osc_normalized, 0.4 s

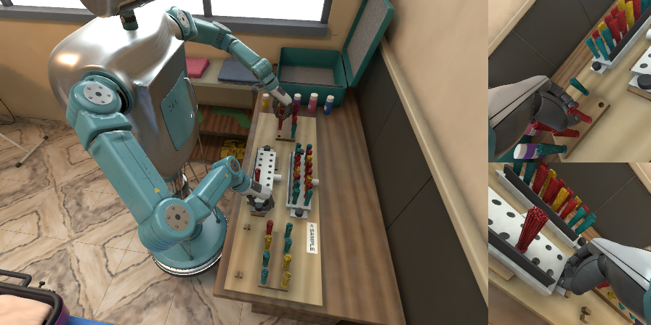R 415 -140 844, 1 0 -100, 100 2 1, 16, tips 16 30 124, 20 60 124, 4 63 124. L 451 297 910, 0 0 -100, -98 19 0, 13, tips 15 -32 124, 21 -60 126, 4 -60 125. Base. Camera 454 -644 1628, -12 66 -74, 98 17 -1

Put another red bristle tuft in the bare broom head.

[-0.004, -0.002, 0.060, 0.000, 0.000, 0.000, 0.63, -0.014, -0.187, 0.074, 0.003, 0.103, 0.036, -0.003, 0.059, 0.018, -0.006, -0.050, 0.252, 0.000, 0.000, 0.000, 0.99, 0.000, 0.000, 0.000, 0.000, 0.000, 0.000, 0.000, 0.000, 0.000, 0.000, 0.000, 0.000]
